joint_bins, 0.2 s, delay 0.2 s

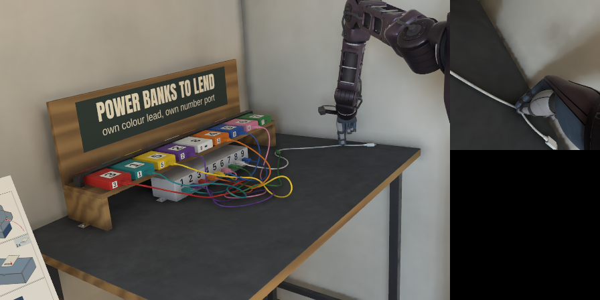R joints 47 119 -139 93 -144 24 -19, -126 -619 853, 0 0 -100, -67 -75 0, 0, tips 13 37 105, 20 40 105, 6 42 106, -8 34 53, -17 33 48. Torso joints 692. Base. Camera 978 532 1322, -47 -83 -29, -85 51 -9

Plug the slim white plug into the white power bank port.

124 131 137 140 127 139 129 0 128 128 128 128 128 128 128 128 128 128 128 127 128 128 127 128 128 128 128
